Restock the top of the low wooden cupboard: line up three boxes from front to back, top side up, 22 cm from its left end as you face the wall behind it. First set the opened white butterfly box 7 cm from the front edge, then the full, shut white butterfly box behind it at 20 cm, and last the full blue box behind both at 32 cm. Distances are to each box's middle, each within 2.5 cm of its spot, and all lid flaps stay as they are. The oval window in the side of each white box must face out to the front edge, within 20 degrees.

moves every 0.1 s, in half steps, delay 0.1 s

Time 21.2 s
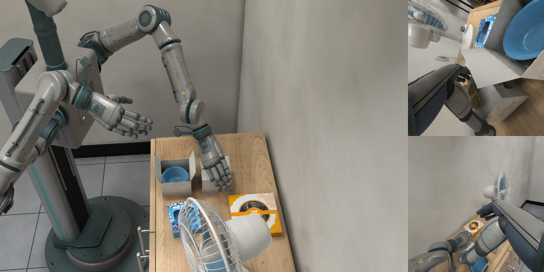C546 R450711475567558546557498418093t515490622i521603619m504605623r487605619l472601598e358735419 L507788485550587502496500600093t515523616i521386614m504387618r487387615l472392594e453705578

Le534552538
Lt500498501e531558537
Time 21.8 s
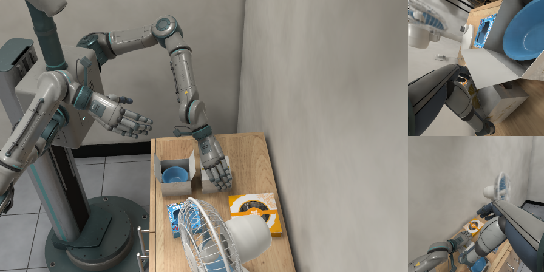C546 R450711475567558546557498418093t515490622i521603619m504605623r487605619l472601598e358735418 L507788485550587502496500600093t515518618i521388615m504387618r487386615l472391593e463723589

R495500491 L500492500e509548513
R481500467 L499466498
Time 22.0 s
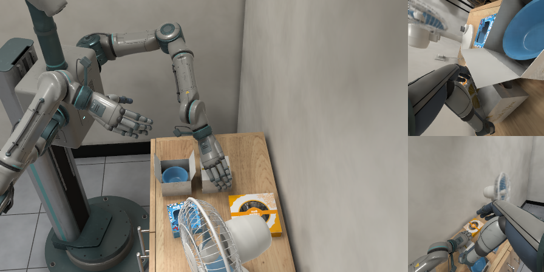C546 R450711475567558546557498418093t515490622i521603619m504605623r487605619l472601598e358735418 L507788485550587502496500600093t515518618i521388615m504387618r487386615l472391593e465730591

R465500443 L494442485
R453502428 L484430463502496499500
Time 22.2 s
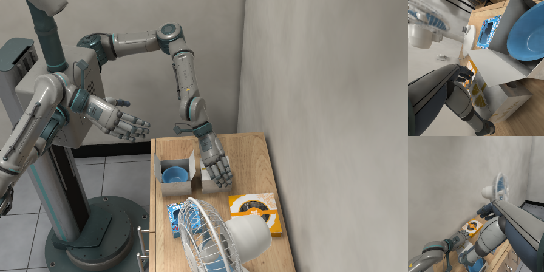C546 R448711471567558546557498418093t515490622i521603619m504605623r487605619l472601598e356738419 L508783485550587502496500600093t515518618i521388615m504387618r487386615l472391593e465731592

R455502427 L475434441502492499500
R464502439 L469444424500490500500e485470427
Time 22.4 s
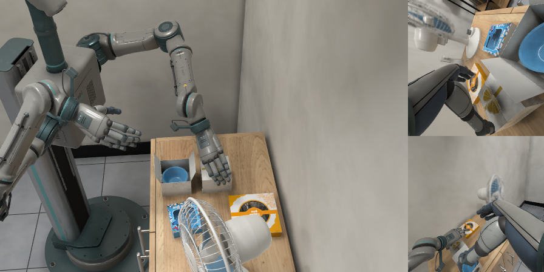C546 R442711463567558546557498418093t515490622i521603619m504605623r487605619l472601598e352746419 L505775480550586503494500600093t515518618i521388615m504387618r487386615l472391593e464727588

R475502456 L462456418500490500500e481480417
R488500479 L456466418500490500500e474480416
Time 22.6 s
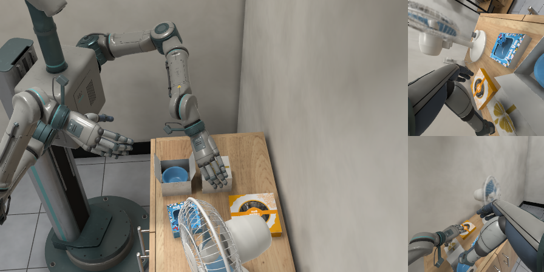C546 R439711457567558546558498418093t515490622i521603619m504605623r487605619l472601598e349752421 L501770471550587506490500599093t515518618i521388615m504387618r487386615l472391593e463724580

L447472418499490498500e468480416
L438482423499490498500e464484424
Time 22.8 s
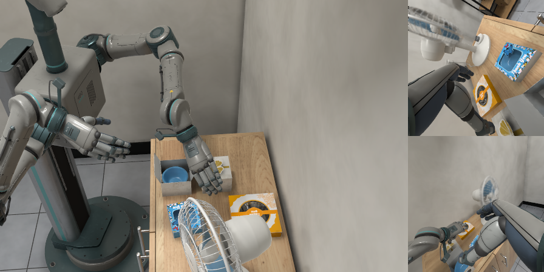C546 R438711455567558546558498418093t515490622i521603619m504605623r487605619l472601598e348754421 L498767465549587507487499599093t515518618i521388615m504387618r487386615l472391593e460721571

L434496429499490498500e462490429
L438522438500488500500e466508434
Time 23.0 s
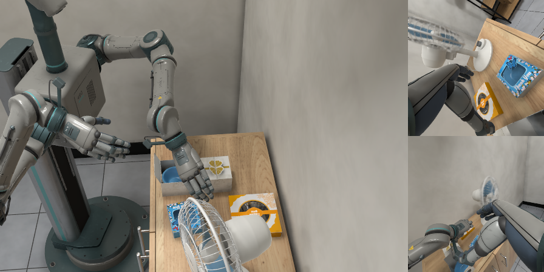C546 R438711455567558546558498418093t515490622i521603619m504605623r487605619l472601598e348754421 L489765454549587509482500598093t515518618i521388615m504387618r487386615l472391593e456720562

L446548450500490500500e474524444
L469568469e488532464
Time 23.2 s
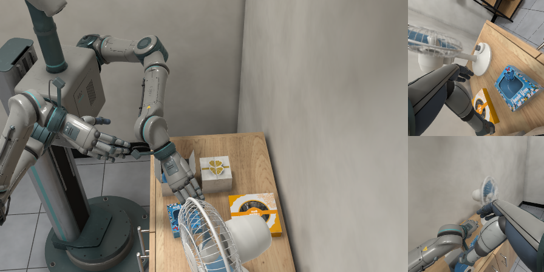C546 R438711455567558546558498418093t515490622i521603619m504605623r487605619l472601598e348754421 L484767449549587511479499598093t515518618i521388615m504387618r487386615l472391593e452720554

L489572489499498498500e499528485
L497564499e502522495
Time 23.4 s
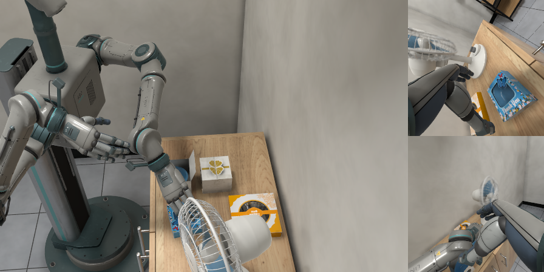C546 R438711455567558546557498418093t515490622i521603619m504605623r487605619l472601598e348754421 L480776445549586513476499597093t515518618i521388615m504387618r487386615l472391593e450724550

L498546501
L500524500
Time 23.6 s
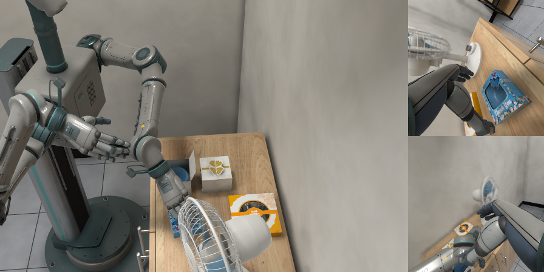C546 R438711455567558546558498418093t515490622i521603619m504605623r487605619l472601598e348754421 L479783445549586513476500597093t515518618i521388615m504387618r487386615l472391593e450726549

hold
hold
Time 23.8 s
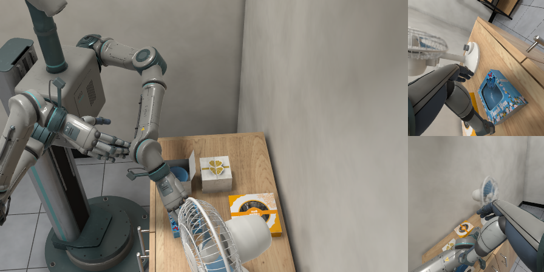C546 R438711455567558546558498418093t515490622i521603619m504605623r487605619l472601598e348754421 L479785445549586513476500597093t515518618i521388615m504387618r487386615l472391593e450727549

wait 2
L500518500498500501500t500502499i500497497m500496497r500497497l500497497
L501538502t500509496i500492494m500492494r500492494l499493494
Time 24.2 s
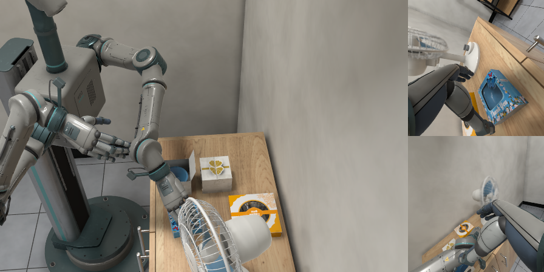C546 R438711455567558546558498418093t515490622i521603619m504605623r487605619l472601598e348754421 L479784445549586512476500597093t515518618i521388615m504387618r487386615l472391593e450727549

L501544502t499508497r501494495l499494495
L500544500t500506498r501495497l499496496e503524497
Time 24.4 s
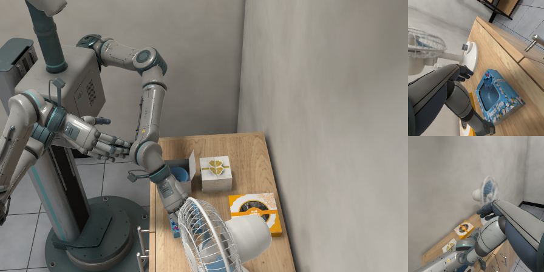C546 R438711455567558546558498418093t515490622i521603619m504605623r487605619l472601598e348754421 L479788445549587512476500597093t515520617i521385612m504383616r487383612l472388591e451728549

L498538501t500503499
L498528501
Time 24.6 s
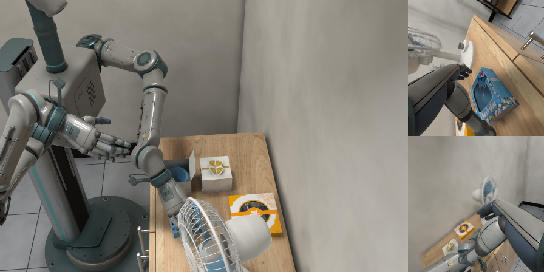C546 R438711455567558546558498418093t515490622i521603619m504605623r487605619l472601598e348754421 L479792445549587512476500597093t514525615i521381609m504380613r487380610l471385588e451731548

L500514500
hold
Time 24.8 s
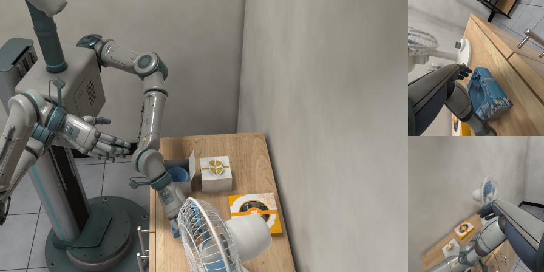C546 R438711455567558546557498418093t515490622i521603619m504605623r487605619l472601598e348754421 L479796445549587512476500597093t515527614i522380609m504379612r488378609l471384587e451732548

hold
hold
Lt500493504i500512508m500511508r500514509l501511509
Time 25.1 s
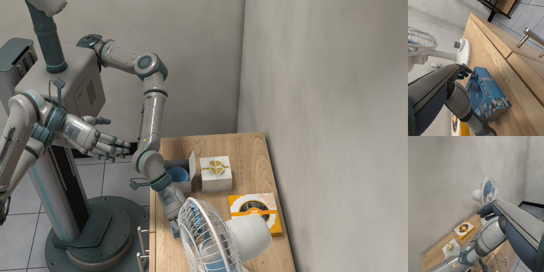C546 R438711455567558546558498418093t515490622i521603619m504605623r487605619l472601598e348754421 L479797445549587512476500597093t515527614i522380609m504379612r488378609l471384587e451733548

Lt500486506
Li500513508m500512508r500514508l501511509
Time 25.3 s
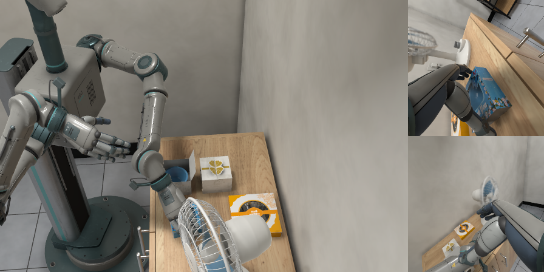C546 R438711455567558546558498418093t515490622i521603619m504605623r487605619l472601598e348754421 L479797445549587512476500597093t514524616i521386613m504384616r488385614l471389591e451733548

Lt501497502i500512506m500512505r500514503l500510507
Lt501508496i500503501m500512503r500513501l500509506
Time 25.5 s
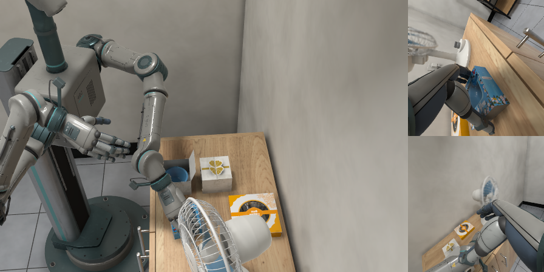C546 R438711455567558546558498418093t515490622i521603619m504605623r487605619l472601598e348754421 L479797445549587512476500597093t514517619i521391617m504391621r488393619l472395596e451732548

L500502500i500499499m500511501r500513500l500509505
Lm500513500r500512500l500509504
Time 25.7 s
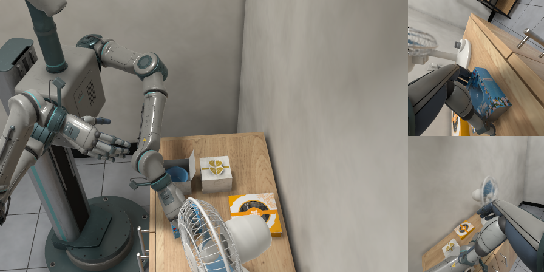C546 R438711455567558546558498418093t515490622i521603619m504605623r487605619l472601598e348754421 L479797445549587512476501597093t515522617i521394618m504399623r488403619l472402600e451732548

Li500498498m500512500r500508500l500509504
Lm500512500r500499500l500509503
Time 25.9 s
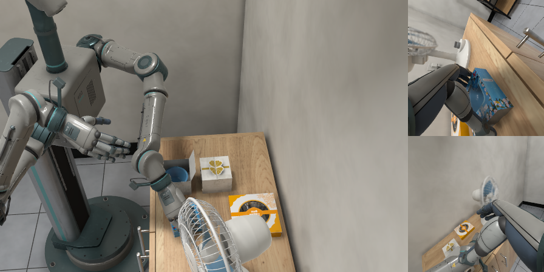C546 R438711455567558546558498418093t515490622i521603619m504605623r487605619l472601598e348754421 L479797445549587512476500597093t515526615i521391617m504406623r488408619l472407603e451733548

Lt499497501i500506502m500499500l500498499
Lt499493503i500508503m500499500
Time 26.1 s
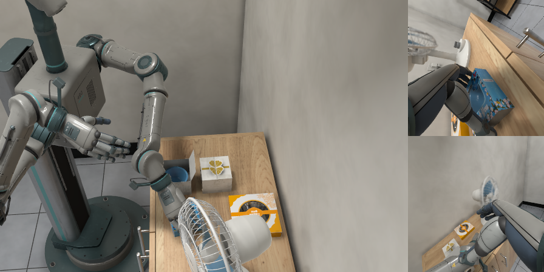C546 R438711455567558546558498418093t515490622i521603619m504605623r487605619l472601598e348754421 L479797445549587512476500597093t516526615i521392616m504408623r488408619l472413605e451733548

Lt499489505i500509504m500502500r500499500
L500494500i500506503m500506500r500501500
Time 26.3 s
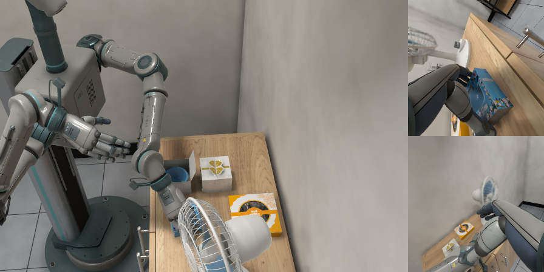C546 R438711455567558546558498418093t515490622i521603619m504605623r487605619l472601598e348754421 L479797445549587512476500597093t515524616i521396618m504406623r488406619l472409603e451733548

L500480500t500492502i500506502m500509500r500503501l500501500
L502466499t500492501i500508502m500511499l500502501
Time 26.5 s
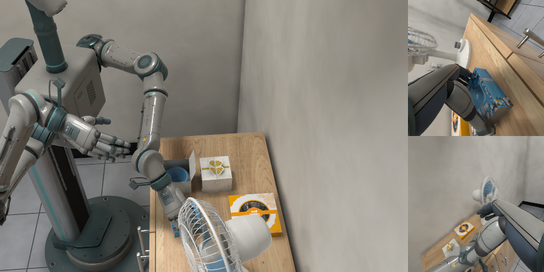C546 R438711455567558546558498418093t515490622i521603619m504605623r487605619l472601598e348754421 L479796445549587512476500597093t516519618i521397619m504406623r488406619l472407602e451732548

L502456499t499493501i499509503m501510500
L500464500t497493501r500501500
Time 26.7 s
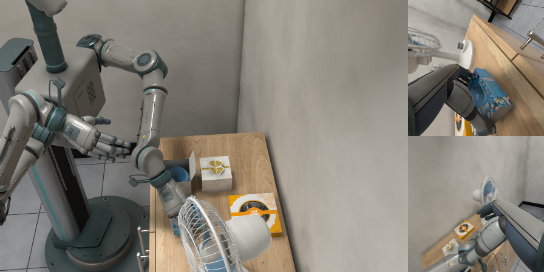C546 R438711455567558546558498418093t515490622i521603619m504605623r487605619l472601598e348754421 L479792445549587512476500597093t517519618i521399620m504407623r488407620l472408603e451730548

L500482500
hold
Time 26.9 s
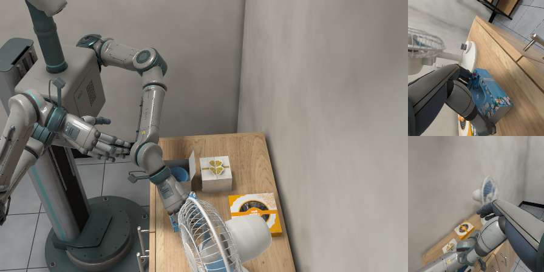C546 R438711455567558546558498418093t515490622i521603619m504605623r487605619l472601598e348754421 L479788445549587512476500597093t516519618i521399620m504407623r488407620l472409603e451728549

hold
hold
L510476505t497494501r500502500e505498509
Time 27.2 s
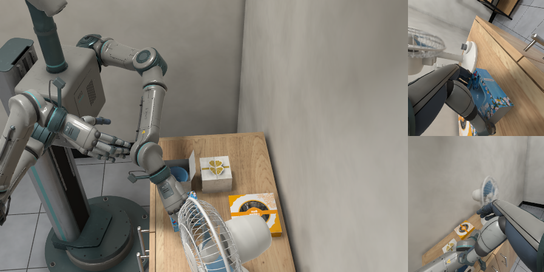C546 R438711455567558546558498418093t515490622i521603619m504605623r487605619l472601598e348754421 L479788445549587512476500597093t516519618i521399620m504407623r488407619l472409603e451728549

L528454511e510492520
L558456523501504502500e517494528
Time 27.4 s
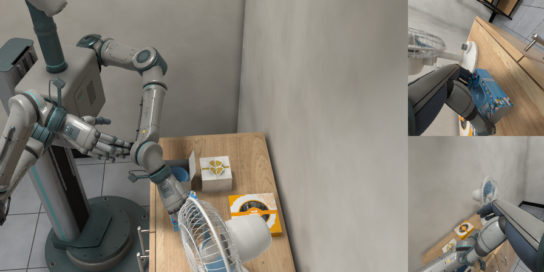C546 R438711455567558546558498418093t515490622i521603619m504605623r487605619l472601598e348754421 L480786445549587512476500597093t516519618i521399620m504407623r488407619l472409603e451728550

L583466532501508502500e524504534
L599472539500510500500e526512539
